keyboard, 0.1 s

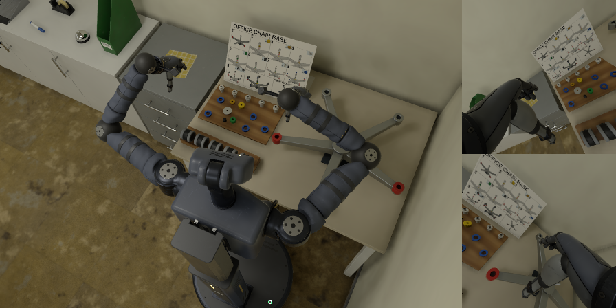R 109 1217 830, 0 100 0, 43 0 90, 96, tips 15 -12 123, 21 106 124, 4 106 125, -13 107 122, -28 104 102. L -340 1163 964, 0 100 0, -43 0 -90, 92, tips 15 12 123, 19 -106 124, 4 -85 123, -13 -91 122, -28 -98 105. Base. Camera 2300, -9 88 46, 99 11 0

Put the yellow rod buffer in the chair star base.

L> x21 middle 1 2 -8 ring 1 1 -18 little 1 14 -25
